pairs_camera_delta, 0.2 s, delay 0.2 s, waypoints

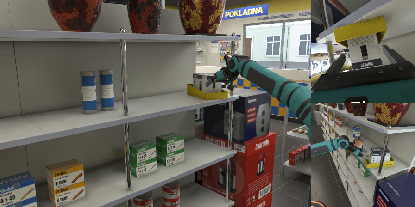R 339 -109 1497, -29 36 89, -94 8 -33, 110. Camera 1510, -2 -98 -19

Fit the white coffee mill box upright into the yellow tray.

position x=+48 y=+0 z=-82 rotation rx=-0.2 ry=+0.6 rz=-0.4
